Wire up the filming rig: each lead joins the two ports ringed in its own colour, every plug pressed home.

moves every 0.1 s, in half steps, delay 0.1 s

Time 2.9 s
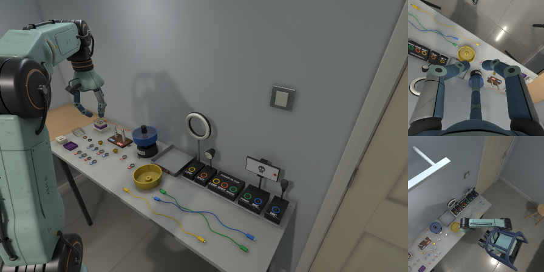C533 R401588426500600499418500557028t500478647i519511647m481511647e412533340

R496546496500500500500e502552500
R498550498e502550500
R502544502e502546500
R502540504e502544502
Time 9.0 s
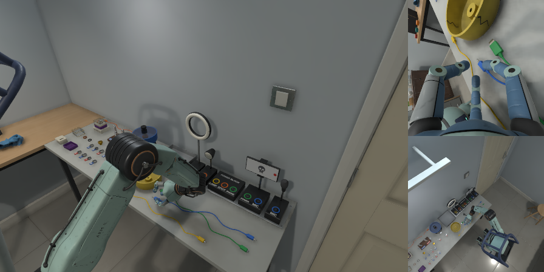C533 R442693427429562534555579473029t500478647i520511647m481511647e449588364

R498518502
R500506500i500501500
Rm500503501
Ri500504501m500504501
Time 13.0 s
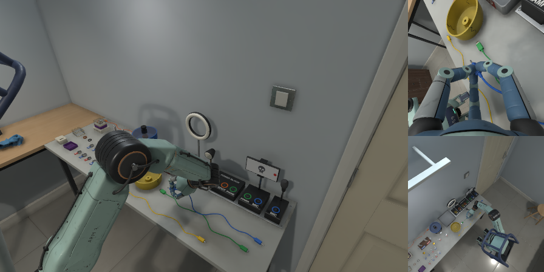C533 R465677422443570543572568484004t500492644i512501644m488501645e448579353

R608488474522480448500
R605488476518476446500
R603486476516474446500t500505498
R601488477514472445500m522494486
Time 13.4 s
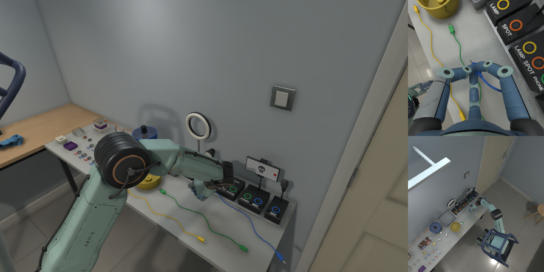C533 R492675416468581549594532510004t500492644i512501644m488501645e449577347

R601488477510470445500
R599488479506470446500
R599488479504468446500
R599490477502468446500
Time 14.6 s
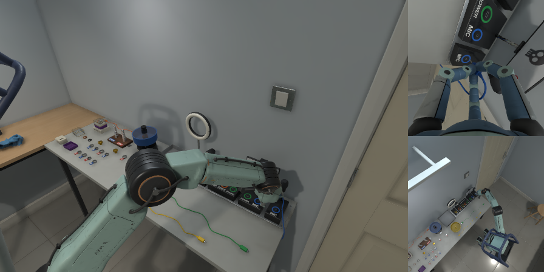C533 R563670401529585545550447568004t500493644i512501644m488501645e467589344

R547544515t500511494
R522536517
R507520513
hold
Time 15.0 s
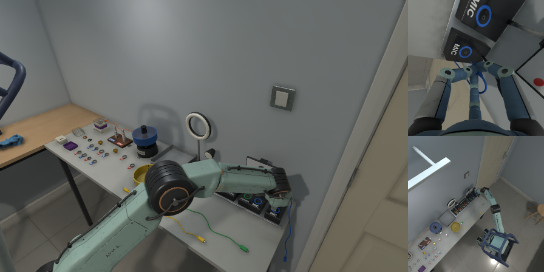C533 R570678404530584544549446569003t500495643i512502645m488502645e474598346

R498502500502500498500m520493488
hold
R500500500
hold
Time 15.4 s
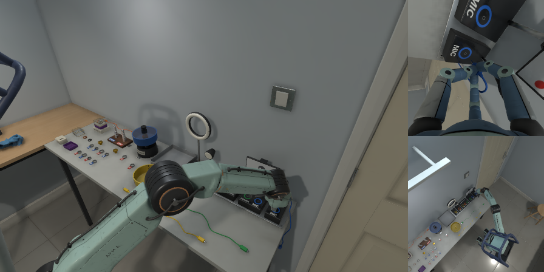C533 R569678404531584545548445568003t500495643i512502645m488502645e473597346

hold
hold
hold
hold
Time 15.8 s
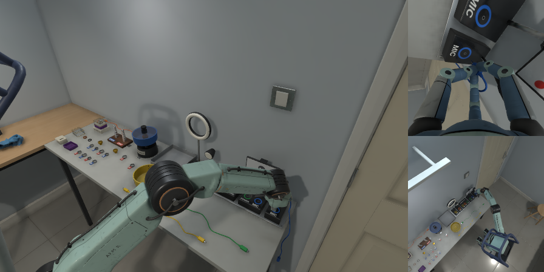C533 R569678404531584545548445568003t500495643i512502645m488502645e473597346

R496510498
R493520495
R493522495500502502500
R496520496
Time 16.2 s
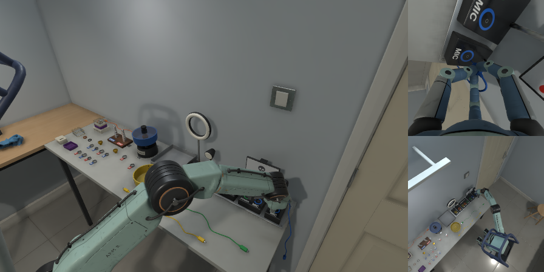C533 R568681404530584545549446568003t500495643i512502645m488502645e473597346

R498516498
R500510500
R500510500
R500512500
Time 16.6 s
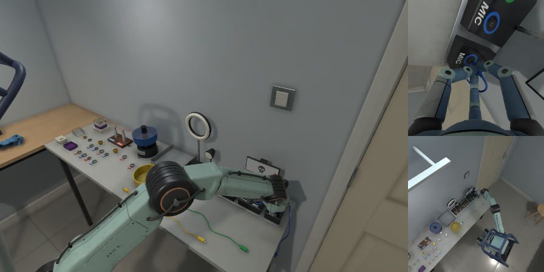C533 R568684403530584545549446568003t500495643i512502645m488502645e474598346

R500512500
R500514502
R502512504494498503500
R502512504487498509500
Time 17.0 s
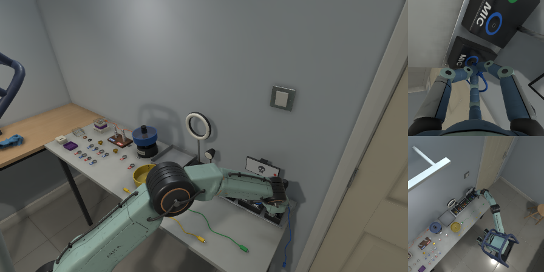C533 R568685403530584545549446568003t500495643i511503645m488502645e474598346

R502508502484500512500
R502508502482500514500
R502510504480500514500
R500510504480500514500
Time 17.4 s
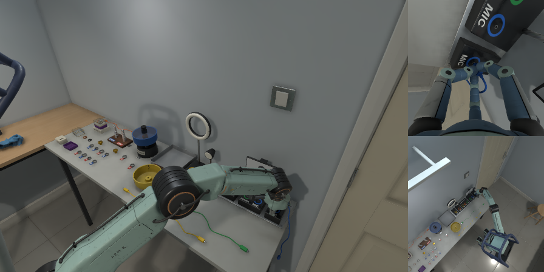C533 R568686403523591535553459574002t500496643i511503645m488502645e477604349

R500510502483500512500
R500512500485500510500
hold
hold
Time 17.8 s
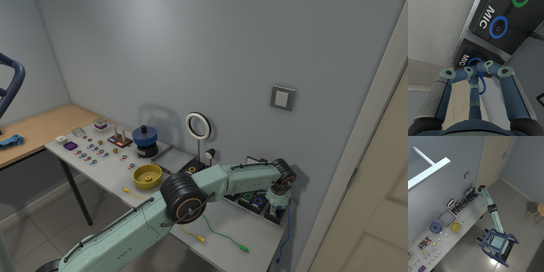C533 R568686403516596524555471578002t500496642i511502645m488502645e480613352

hold
hold
hold
hold
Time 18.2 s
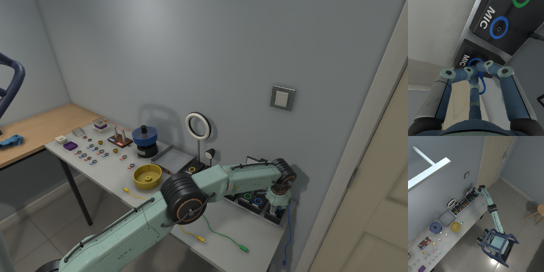C533 R568686403516596524555471578002t500496642i511502645m488502645e481613352

hold
hold
hold
R500512500
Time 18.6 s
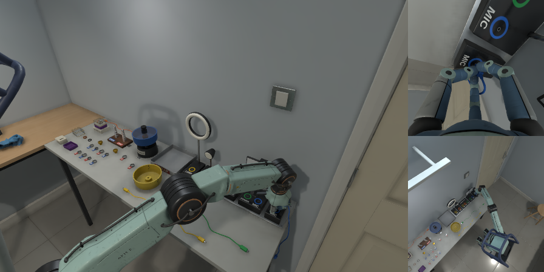C533 R568686403516596524555471578002t500496642i512502645m488502645e481613352

R500516500
R500518500
R500520502
R500522502
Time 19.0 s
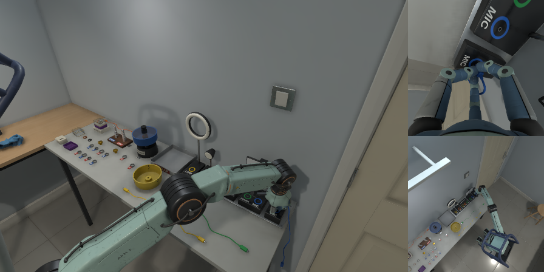C533 R568686403516596524555471578002t500497642i511502645m488502645e481613352

R500526502
R500526502
R500524502
Ri481495490
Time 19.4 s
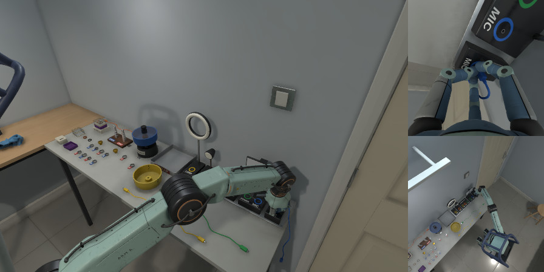C533 R568689403515596524556472578000t500497642i511500644m490500644e481614352

R502500504m518495490
R502492504t500506497i483494490m517494490
R502492504t500500499i489497494m511497494
R502492504t500490502i500504499m500504499
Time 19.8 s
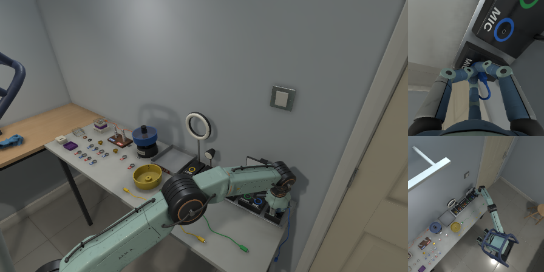C533 R568689403515596523556472578000t500497642i510500644m490500644e481614352

R500490504500500500500t500484504i508508502m492508502
R500488502502500498500t500485504i509509502m493511502
R500488502509500493500i508509503m492509503
R498486500515500490500i503506501m497506501
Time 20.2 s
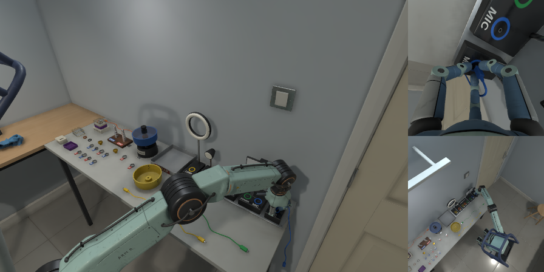C533 R568687404516596525555471578021t500481646i517507646m483507646e481613352

R498486498520500486500i500503501m499502501
R498486498522500484500i499501500m501501500
R498486498522500486500
R498486498519500488500
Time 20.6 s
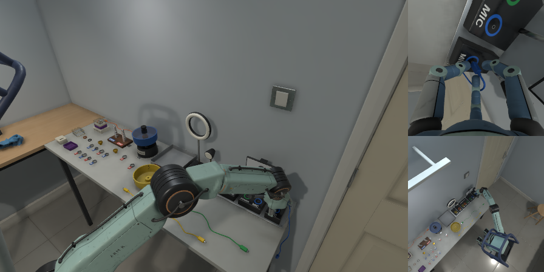C533 R568683404527587540551452571026t500479646i519511647m481511647e475600348

R500492498511500491500
hold
hold
hold
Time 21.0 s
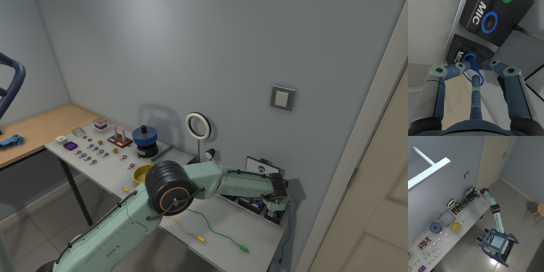C533 R568682404530584545549446569026t500479646i519511647m482511647e473598346

hold
hold
hold
hold
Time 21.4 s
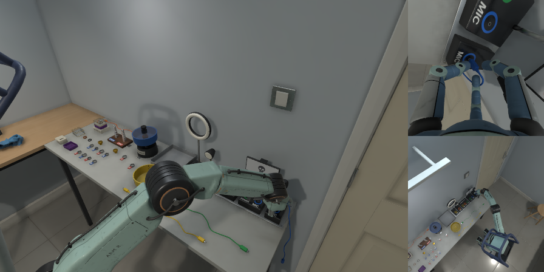C533 R568682404530584545549446569026t500479646i519511647m482511647e473598346

hold
R502498504493500505500
R503498506485500510500
R503500506478500514500
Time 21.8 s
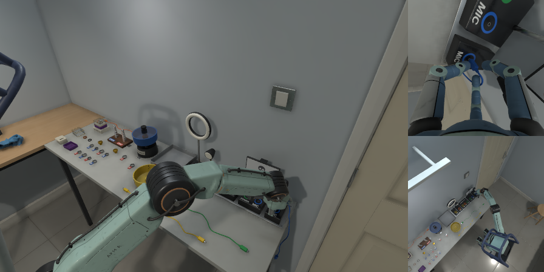C533 R568682404527588540551452571026t500479646i519511647m482511647e475600348

R504498504478500514500
R504498504481500512500
R502500502485500508500
R502500502489500505500
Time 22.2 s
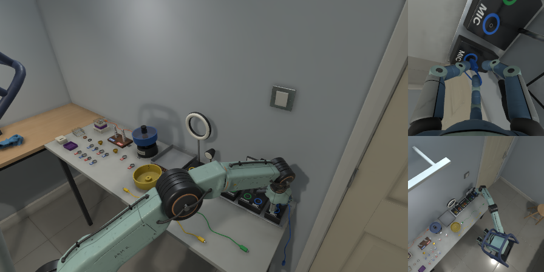C533 R569682405519594528554466577026t500479646i519511647m482510647e478608350

hold
R500500500500500500500
Rt500504500i496497500m504498500
hold
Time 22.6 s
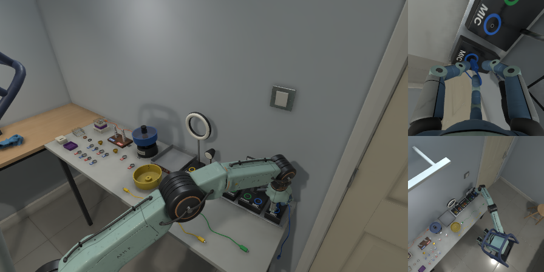C533 R569682404518595525555469578024t500480646i518510647m483510647e479611352

Rt500504500i496497500m504498500
Rt500504500i495498500m505497500
Rt500504500i495498500
Rt500504500i495498500m505497500
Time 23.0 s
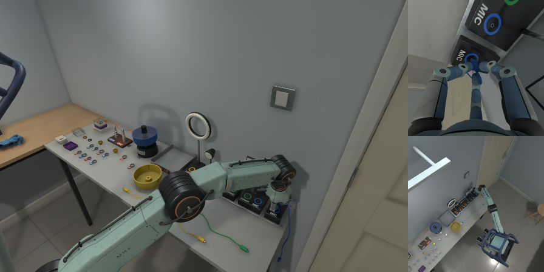C533 R569682405518595525555469578012t500486646i512507647m488507647e479611352

Rt500504501i495497500m505497500
Rt500504501i495497500m505497500
Rt500505500i497498499m501499499
Rt500506499i500500499m501500499
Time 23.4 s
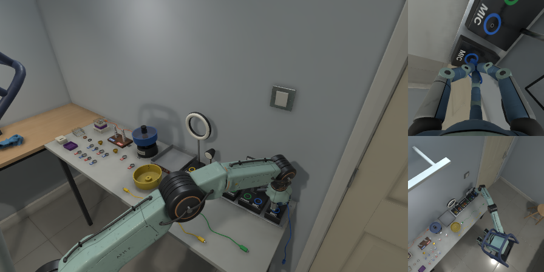C533 R569682405518595525555469578005t500490647i509505648m490505648e479611352

Rt500505497i493496496m508496496
Rt500512493i482490489m519490489
Rt500518488i474485481m527485481
Rt500518488i472484478m529484478
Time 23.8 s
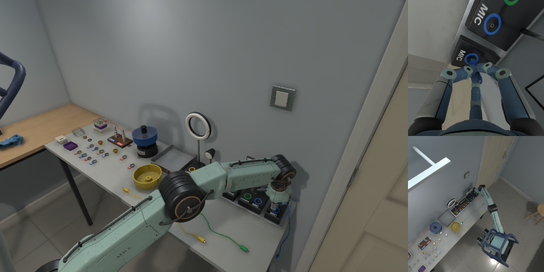C533 R569682404518595525555469578000t500495645i509504647m491504647e479611352

Ri472485478
hold
hold
hold
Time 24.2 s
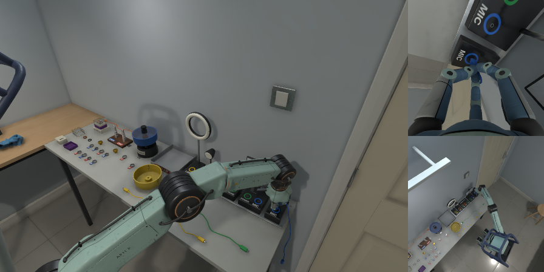C533 R569681405518595525555469578000t500495645i509504647m491504647e479611352

hold
hold
hold
R500508500
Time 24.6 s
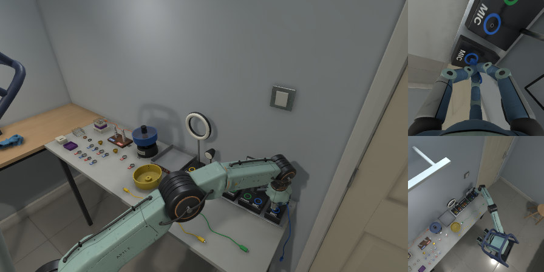C533 R569681405518595525555469578000t500495645i509504647m491504647e479611352

R500512500
R500516500
R500520502
R500524502
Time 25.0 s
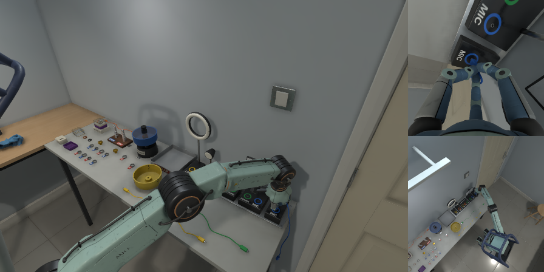C533 R569682404519595526554468578000t500496644i509504647m491505647e479611352

R500528500
R500532500
R500536502
R502538504
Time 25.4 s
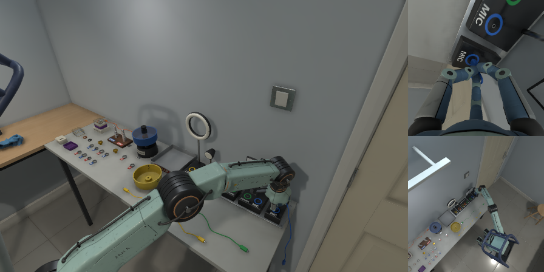C533 R569683404519595526554468578000t500497643i509504648m492506647e479610352

R502538504
hold
hold
R502528504
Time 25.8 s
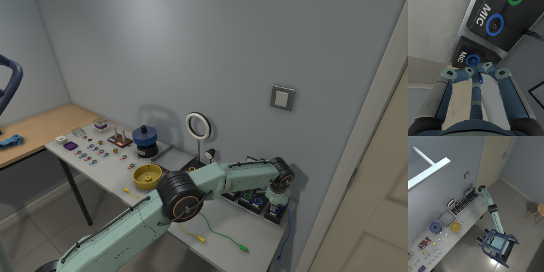C533 R569683404520594526554467577000t500497643i509504648m492506648e479610351

R502520504t500514491m527483478
R502512504t500507495i479489485m520488485
R502506504t500493501i496499495m503497495
R502504504t500484503i507506499m492504499
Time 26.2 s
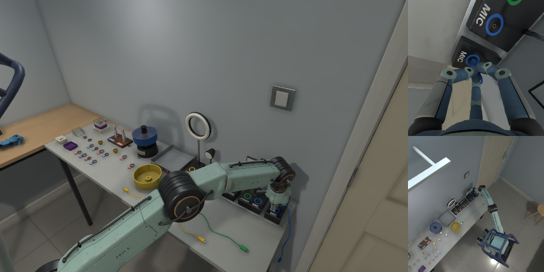C533 R569683404519595526554468578000t500496643i509504647m491505647e479611351

R500500502t500482504i510508500m490506500
R500490500t500485503i511508501m489507501
R498482500t500495501i505503501m492506501
Rt500501500
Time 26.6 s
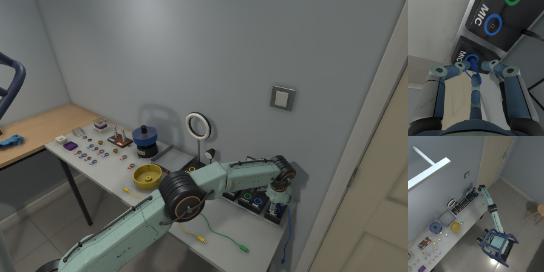C533 R569681404518595525555469578028t500477647i519511646m481510646e479611352

R500496500t500502500
hold
Rm500501500
Rm501500500
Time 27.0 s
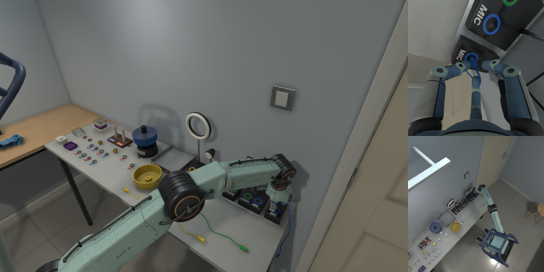C533 R569681404518595525555469578029t500479647i519511647m479512647e479610352

hold
Rm502500500
Rm502500500
Rm502499500
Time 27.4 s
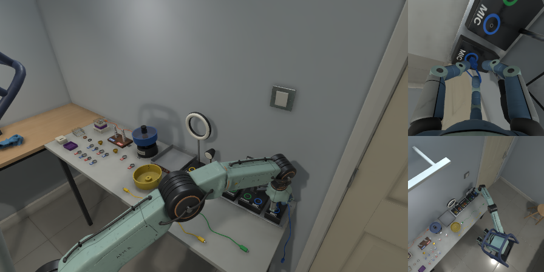C533 R569681404518595525555469578028t500479647i519511647m480512647e479610352

hold
hold
hold
hold
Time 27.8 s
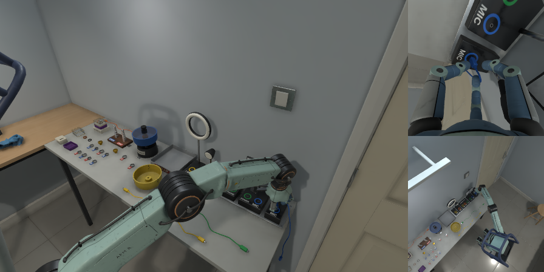C533 R569681404518595525555469578027t500479647i519511647m481511647e479610352

hold
hold
hold
hold
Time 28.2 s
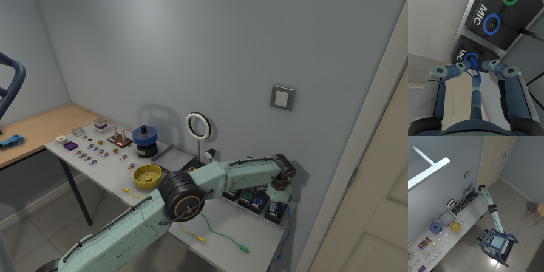C533 R569681404518595525555469578027t500479647i519511647m481511647e479610352

hold
hold
hold
hold
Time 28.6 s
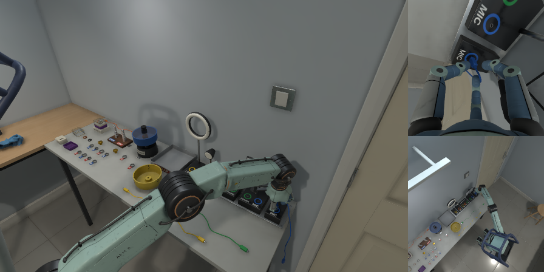C533 R569681404518595525555469578027t500479647i519511647m481511647e479610352

hold
hold
hold
hold
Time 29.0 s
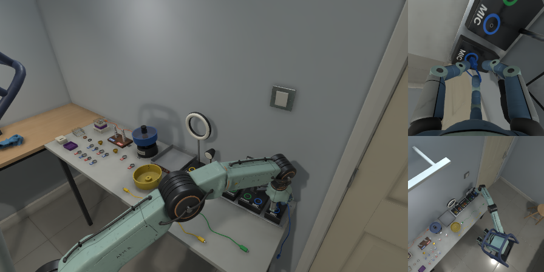C533 R569681404518595525555469578027t500479647i519511647m481511647e479610352

hold
hold
hold
hold
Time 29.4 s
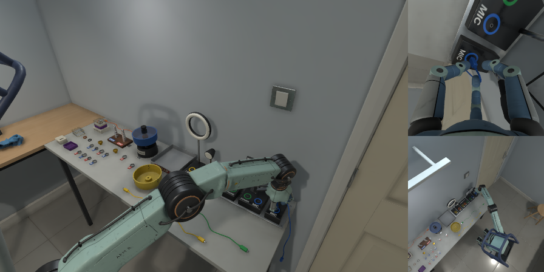C533 R569681404518595525555469578027t500479647i519511647m481511647e479610352

hold
hold
hold
hold
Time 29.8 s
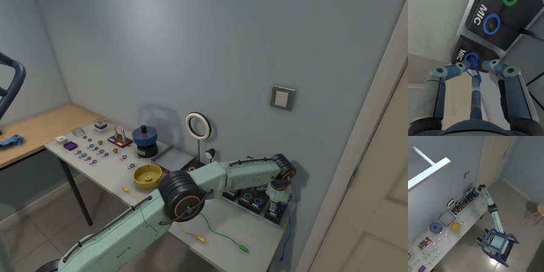C533 R569681404518595525555469578027t500479647i519511647m481511647e479610352

hold
hold
hold
hold
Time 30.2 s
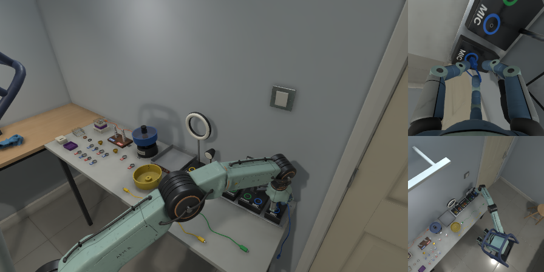C533 R569681404518595525555469578027t500479647i519511647m481511647e479610352

hold
hold
hold
hold
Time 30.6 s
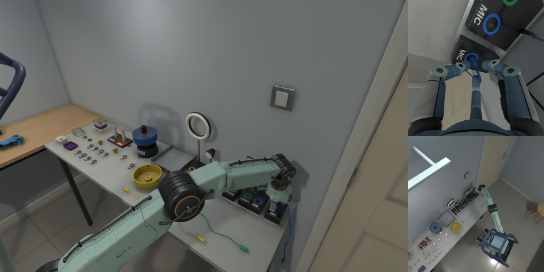C533 R569681404518595525555469578027t500479647i519511647m481511647e479610352

hold
hold
hold
hold
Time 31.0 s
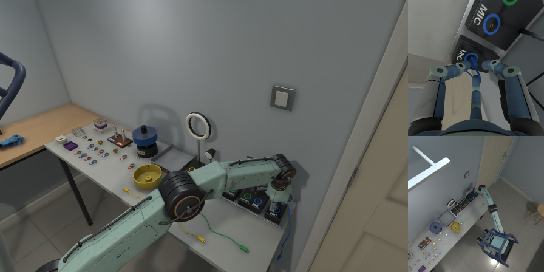C533 R569681404518595525555469578027t500479647i519511647m481511647e479610352

hold
hold
hold
hold
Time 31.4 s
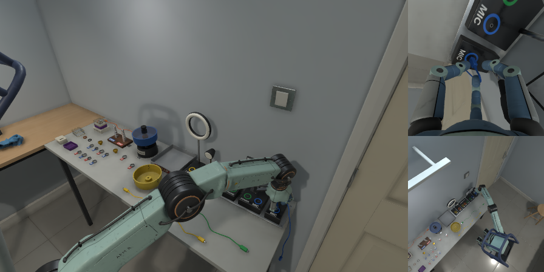C533 R569681404518595525555469578027t500479647i519511647m481511647e479610352

hold
hold
hold
hold
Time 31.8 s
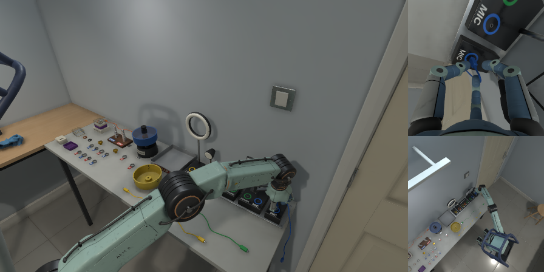C533 R569681404518595525555469578027t500479647i519511647m481511647e479610352

hold
hold
hold
hold
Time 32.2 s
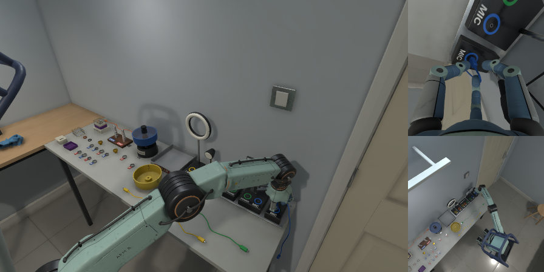C533 R569681404518595525555469578027t500479647i519511647m481511647e479610352

hold
hold
hold
hold
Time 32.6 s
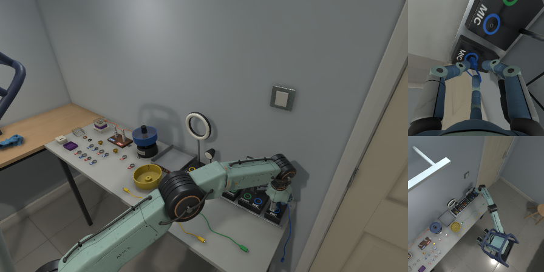C533 R569681404518595525555469578027t500479647i519511647m481511647e479610352

hold
hold
hold
hold
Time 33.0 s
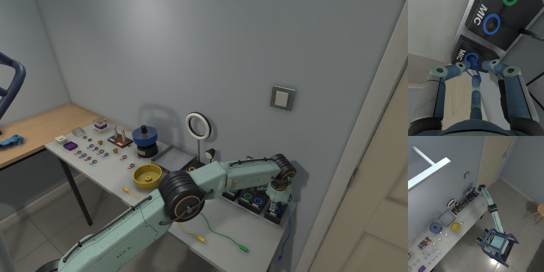C533 R569681404518595525555469578027t500479647i519511647m481511647e479610352

hold
hold
hold
hold
